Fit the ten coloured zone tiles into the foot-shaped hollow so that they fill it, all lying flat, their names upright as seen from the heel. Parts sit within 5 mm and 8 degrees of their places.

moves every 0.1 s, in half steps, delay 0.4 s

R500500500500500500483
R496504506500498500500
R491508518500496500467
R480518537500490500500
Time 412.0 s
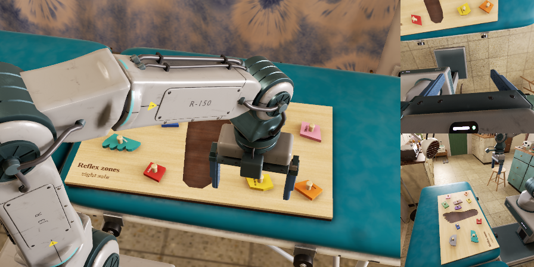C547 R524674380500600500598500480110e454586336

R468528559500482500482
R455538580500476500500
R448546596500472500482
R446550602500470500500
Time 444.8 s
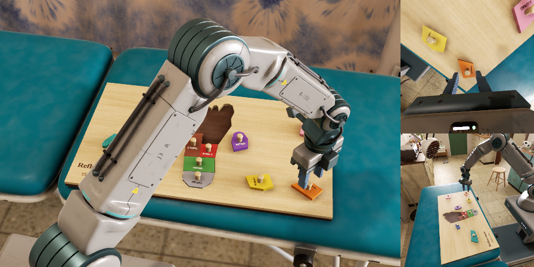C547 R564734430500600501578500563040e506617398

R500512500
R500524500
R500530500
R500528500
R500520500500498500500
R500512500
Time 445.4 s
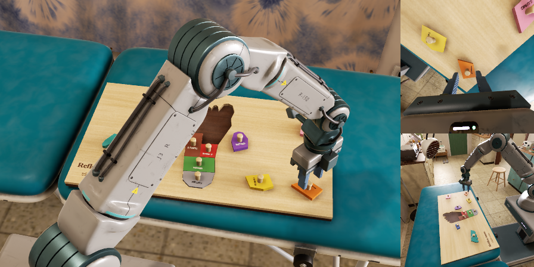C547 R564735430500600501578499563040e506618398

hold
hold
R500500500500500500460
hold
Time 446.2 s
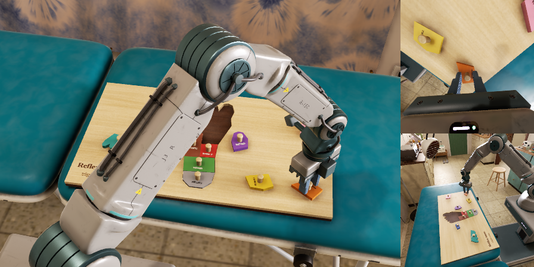C547 R564741430500600501577499564014e509621399

R500490500
R500478500500502500500
R496466502500504500500
R492460506500510500500
R477460517498526500500
R461468528498548502500
R442482544500570502500
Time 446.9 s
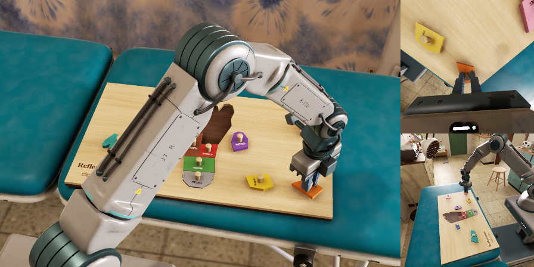C547 R564739430500600501577499563013e508620399

R430494553500586500500
R421500559500596500500
R419500561500598500500e422502553
R419500561500600500500
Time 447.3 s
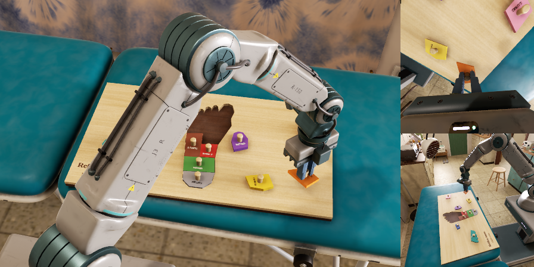C547 R560731433500600500588500547013e502615400

R419500561500600500500
R419500561500600500500
R419500559500600500500
R417500561500600500500
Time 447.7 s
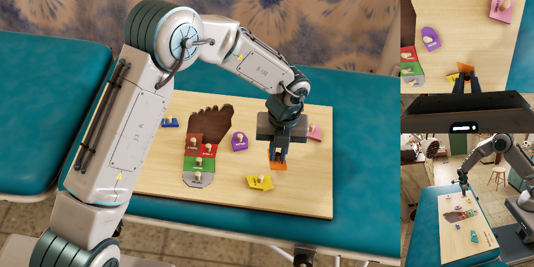C547 R544731445500600500599500483013e488614410

R419502559500598500500
R428510553500590502500
R440520548500578500500e439534531
R457530534500556500500e455534528
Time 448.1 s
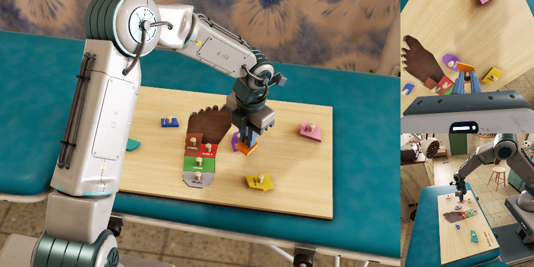C547 R527731458500600500562500422013e471617419

R471534521500536500500e473530521
R488528509
R498520502502506500500
R500512500
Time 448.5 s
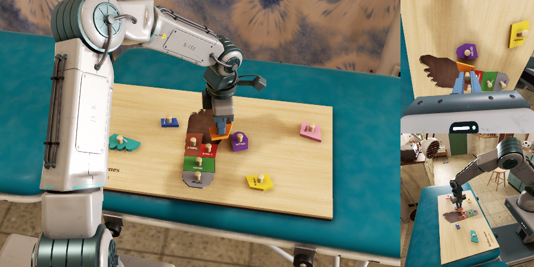C547 R512733469500600500503500400013e456622425

hold
hold
hold
hold
